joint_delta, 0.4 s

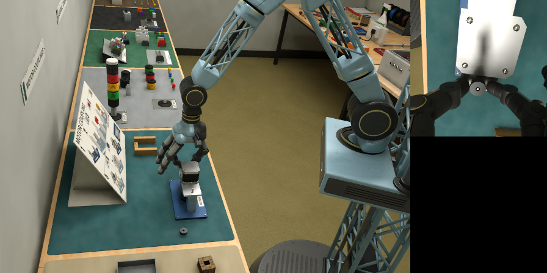R joints -3 35 12 118 -13 29 -8, 617 128 120, -1 0 -100, 85 53 0, 24, tips 0 -26 176, 30 99 175, 0 21 178, -30 94 176. Torso joints 536. Camera 350 1156 930, 17 -82 -55, -96 -27 10

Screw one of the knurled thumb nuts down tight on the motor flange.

R467483480528513485562505t500499500i500515491m500503500r500517491
